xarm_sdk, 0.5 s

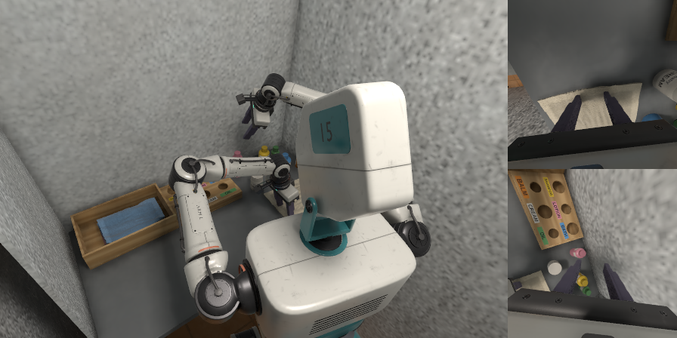R 637 -14 1059, 49 14 -86, 86 -20 46, 54. L 416 -105 818, 7 -24 -97, 96 27 0, 54. Base. Camera -228 284 1666, 70 -27 -66, -33 -94 4
right.set_servo_cartesian([636.6, -14.2, 1058.8, 151.7, -12.7, 84.0])
right.set_gripper_position(361)
left.set_servo_cartesian([415.7, -104.9, 817.7, 179.9, 14.5, 105.6])
left.set_gripper_position(361)
base.move(0.0, 0.0, 0.0)

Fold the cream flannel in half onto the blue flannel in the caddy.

right.set_servo_cartesian([636.7, -14.0, 1058.6, 151.7, -12.7, 84.0])
left.set_servo_cartesian([400.7, -55.2, 814.6, 179.7, 11.4, 105.7])
base.move(0.0, 0.1, 0.0)
